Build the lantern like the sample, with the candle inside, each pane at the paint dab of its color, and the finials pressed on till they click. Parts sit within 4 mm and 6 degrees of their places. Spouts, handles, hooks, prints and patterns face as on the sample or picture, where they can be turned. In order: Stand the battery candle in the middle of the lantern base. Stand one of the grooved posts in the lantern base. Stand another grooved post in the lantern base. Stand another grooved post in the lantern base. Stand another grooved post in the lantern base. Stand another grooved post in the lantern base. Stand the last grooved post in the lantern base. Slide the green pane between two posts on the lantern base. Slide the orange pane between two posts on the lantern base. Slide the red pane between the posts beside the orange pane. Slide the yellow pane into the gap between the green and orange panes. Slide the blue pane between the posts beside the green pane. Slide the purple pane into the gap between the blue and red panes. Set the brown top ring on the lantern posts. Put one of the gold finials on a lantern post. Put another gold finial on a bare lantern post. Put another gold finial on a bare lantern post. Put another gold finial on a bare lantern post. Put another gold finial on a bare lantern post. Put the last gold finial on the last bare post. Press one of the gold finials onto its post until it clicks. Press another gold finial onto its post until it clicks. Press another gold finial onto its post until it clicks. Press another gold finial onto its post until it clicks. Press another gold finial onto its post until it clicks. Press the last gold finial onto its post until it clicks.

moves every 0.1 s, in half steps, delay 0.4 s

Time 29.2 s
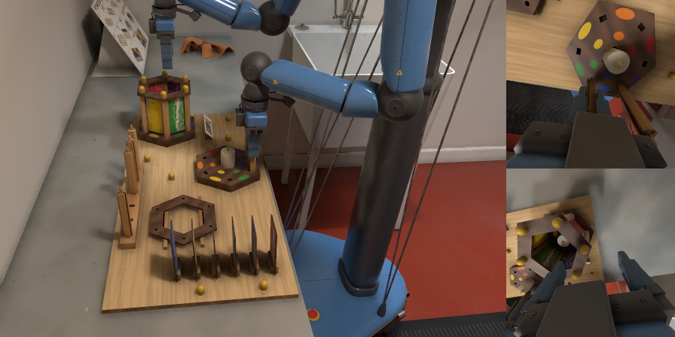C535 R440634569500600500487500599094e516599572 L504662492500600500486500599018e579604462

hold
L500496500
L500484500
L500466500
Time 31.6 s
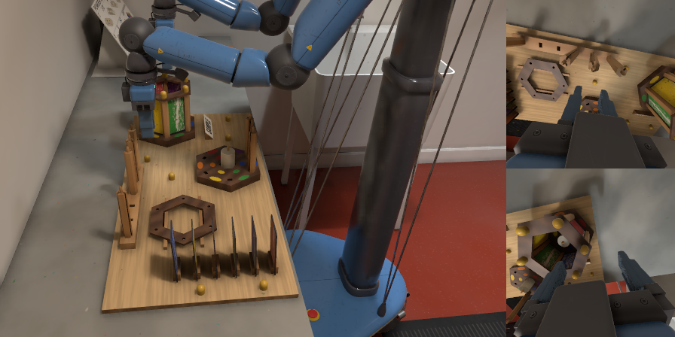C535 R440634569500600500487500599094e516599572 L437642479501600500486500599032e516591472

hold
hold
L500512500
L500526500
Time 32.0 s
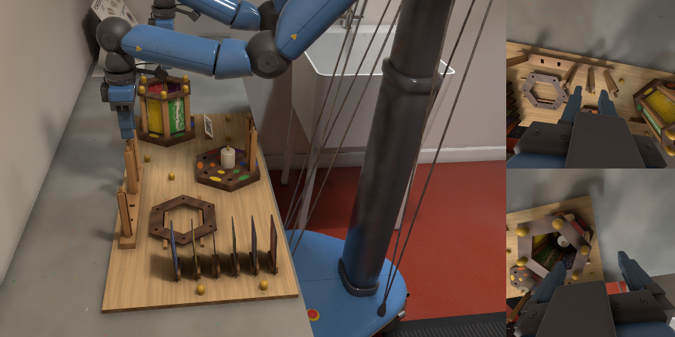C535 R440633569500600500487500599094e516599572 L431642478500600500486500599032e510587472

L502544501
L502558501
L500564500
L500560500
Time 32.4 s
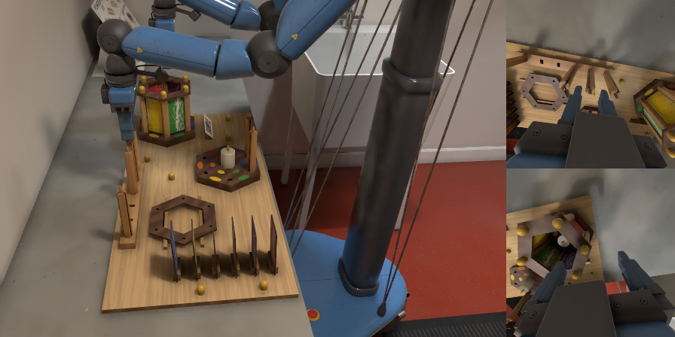C535 R440634569500600500487500599094e516599572 L431645478500600500486500599032e510587472

L501548498
L500532500500500500468
L500516500
hold
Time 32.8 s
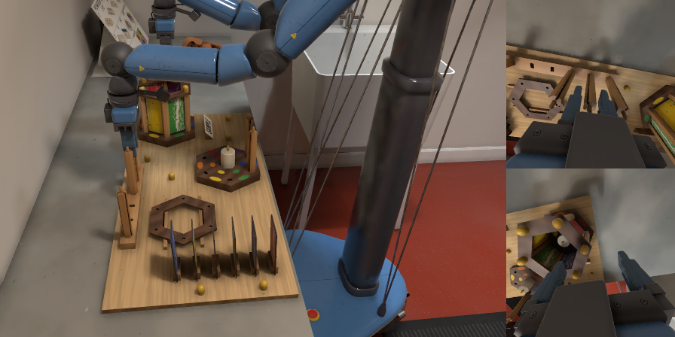C535 R440633569500600500487500599094e516599572 L431658478500600500486500599032e509586472

hold
hold
hold
L500500500
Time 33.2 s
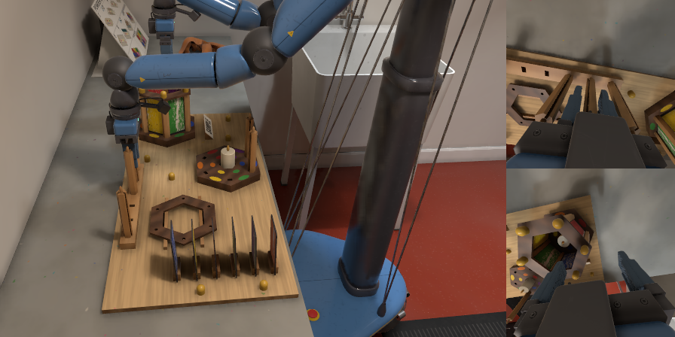C535 R440634569500600500487500599094e516599572 L431663478500600500486500599022e508586472

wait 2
L500484500
L502468501
L503450502
L508438505
L523438515
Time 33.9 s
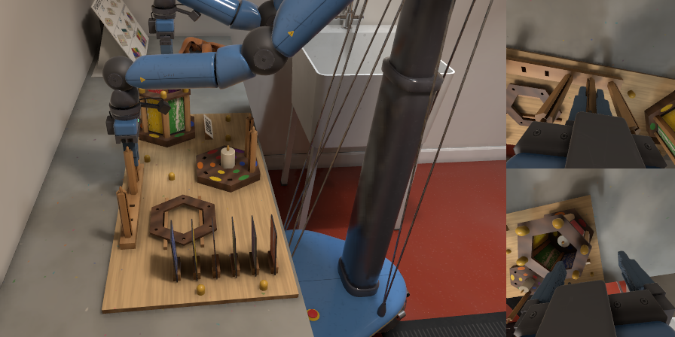C535 R440633569500600500487500599094e516599572 L431662478500600500486500599018e508586472

L542452527
L564476544
L583498559
L597512568
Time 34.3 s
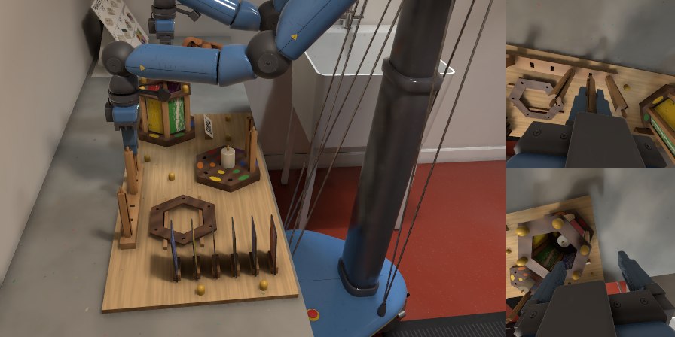C535 R440634569500600500487500599094e516599572 L432651479500600500486500599018e513589472

L602518571
L604518570
L604518570
L600518570
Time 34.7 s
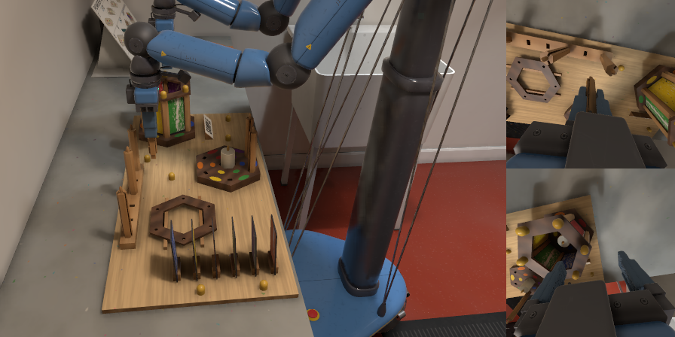C535 R440634569500600500487500599094e516599572 L447647489500600500486500599018e528597475

L595518567
L577514555
L556510539
L531512522
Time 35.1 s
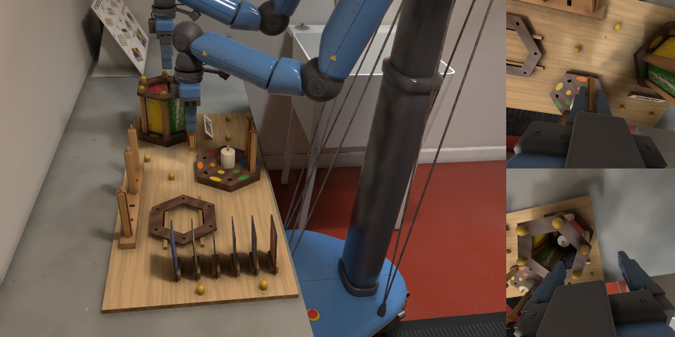C535 R440633569500600500487500599094e516599572 L470651505500600499486500599018e546603476

L511516509
L501514503
L500508500
L500504500
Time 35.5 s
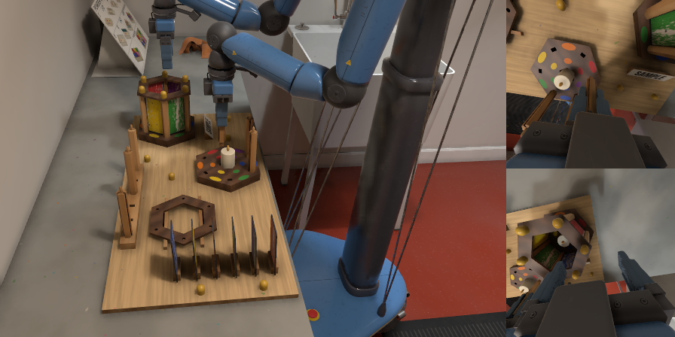C535 R440633569500600500487500599094e516599572 L485654515500600500486500599018e553605474

L500504500
hold
hold
hold
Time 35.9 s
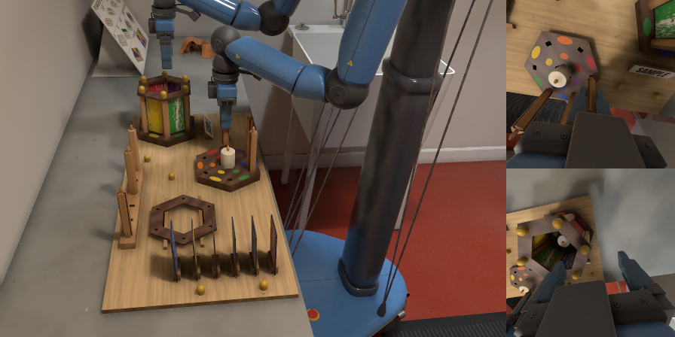C535 R440634569500600500487500599094e516599572 L486656516500600500486500599018e554605474

L500504500
L502510501
L502518501
L503524499
L501526498
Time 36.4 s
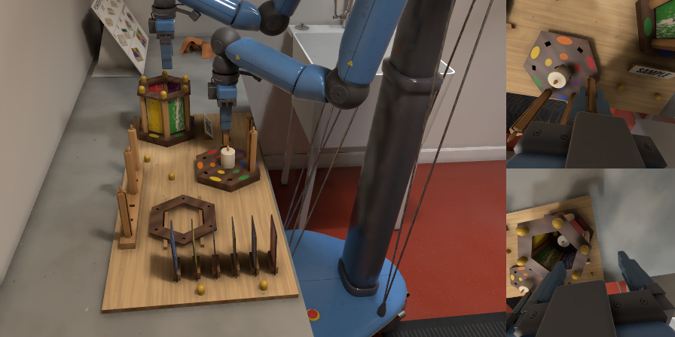C535 R440633569500600500487500599094e516599572 L486657516500600500486500599018e554605474

L501528498
L501522498
hold
hold
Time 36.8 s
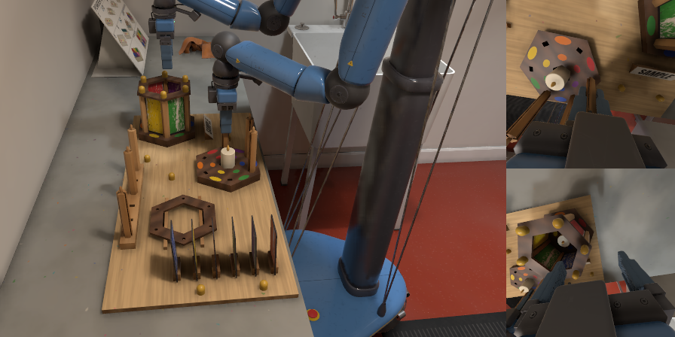C535 R440633569500600500487500599094e516599572 L486660516500600500486500599018e554605474

L503506499
L500502500501500498515
hold
L502500501500500500500
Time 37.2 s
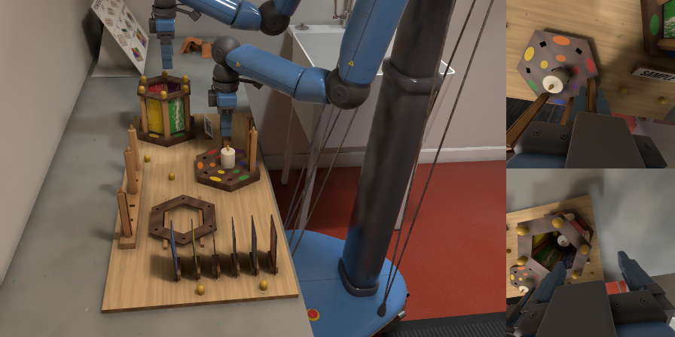C535 R440633569500600500487500599094e516599572 L486662516500600500486500599018e554605474

hold
hold
L501484498
L501464498
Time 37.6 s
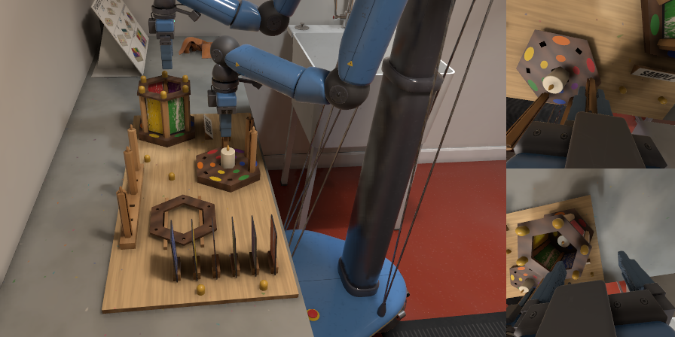C535 R440634569500600500487500599094e516599572 L486662516501600500486500599033e554605474

L500434500502500501500
L497410501501500503500
L495406497501500503500
L489418491502500504500
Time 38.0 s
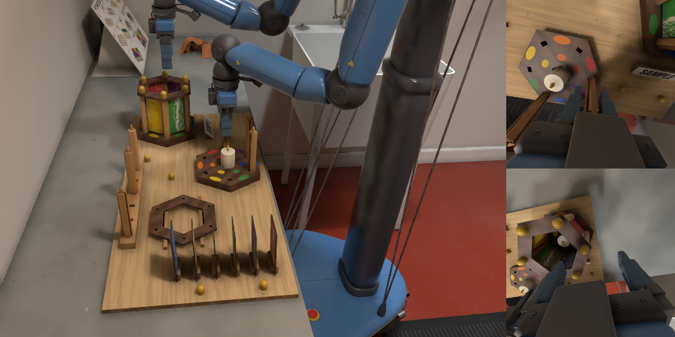C535 R440633569500600500487500599094e516599572 L486658516500600500486500599033e554605474

L473446475502500504500
L454472458501500503500
L433492437
L417502422498500496500
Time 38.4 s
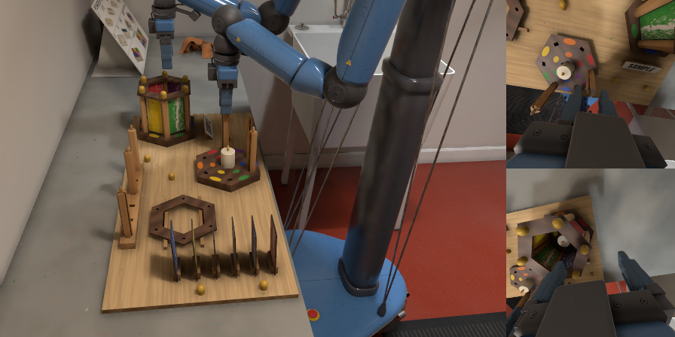C535 R440633569500600500487500599094e516599572 L485639515498600502486498599033e552604475

L411506413496500495500
L408506411
L408506411498500499500
L409504412497500498500
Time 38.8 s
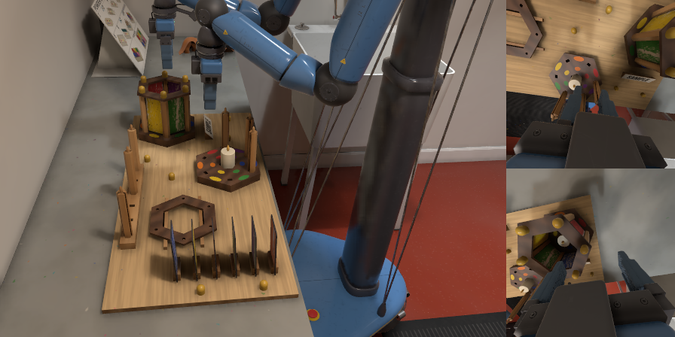C535 R440633569500600500487500599094e516599572 L471636502498600502487498599033e544603475

L411504413
L413506417
L424506429
L444508447
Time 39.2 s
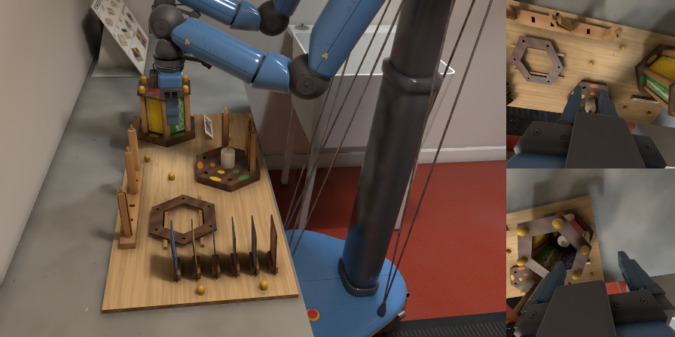C535 R440633569500600500487500599094e516599572 L451637483500600500487500599033e528597472

L466516468
L485522486
L496514495
hold
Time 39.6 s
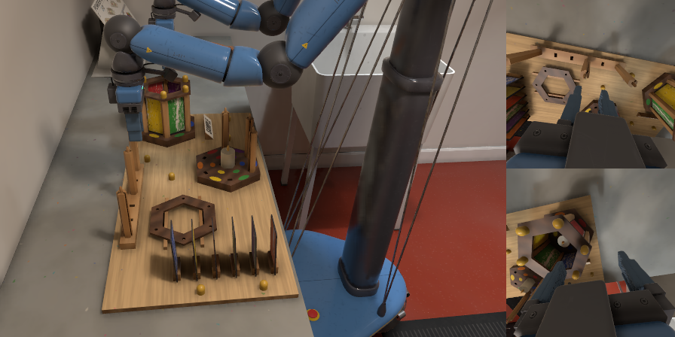C535 R440634569500600500487500599094e516599572 L434639467501600500486500599033e514590467

hold
hold
L499512502
L502526501
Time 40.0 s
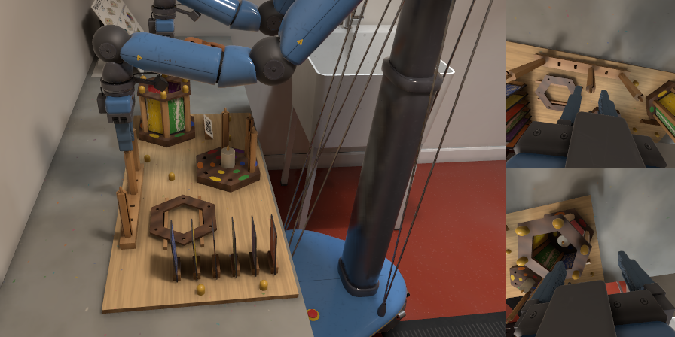C535 R440633569500600500487500599094e516599572 L432642465500600500487500599033e512589467

L502544501
L500558500
L500564500
L501562498502500501500
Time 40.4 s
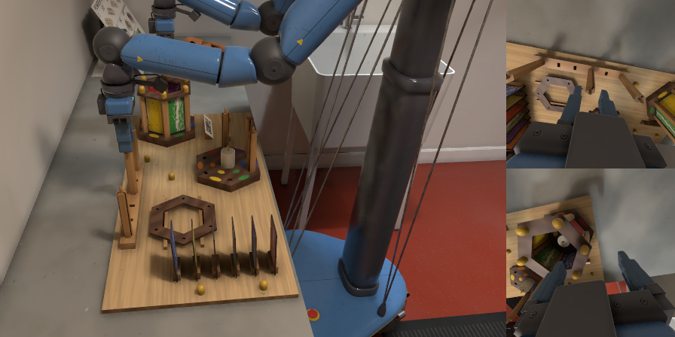C535 R440634569500600500487500599094e516599572 L432645466500600500487500599033e512589467

L500548500
L502530501500500500468
L502514501
L502506501
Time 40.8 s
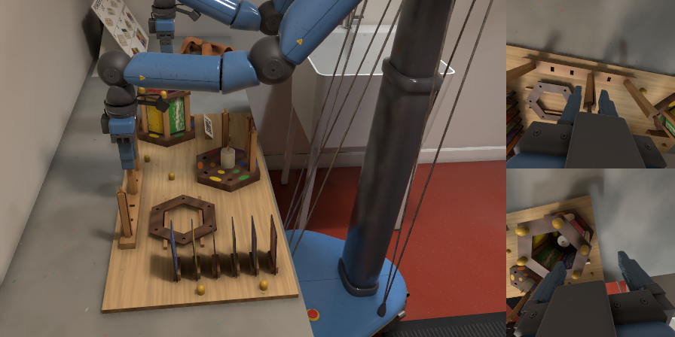C535 R440633569500600500487500599094e516599572 L432658466500600500487500599033e511588467

hold
L500500500
hold
hold
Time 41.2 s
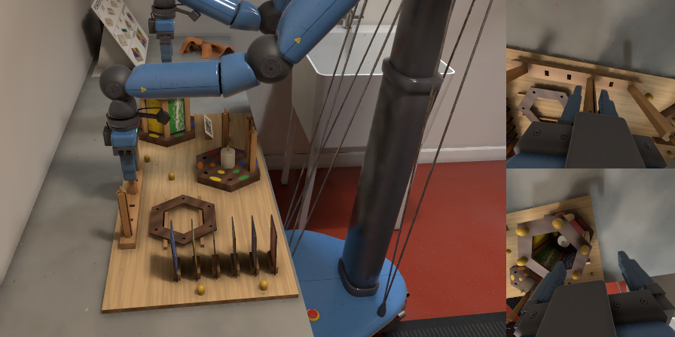C535 R440633569500600500487500599094e516599572 L432663466500600500487500599033e511588467

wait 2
L500486500
L500468500
L503446499
L504432501
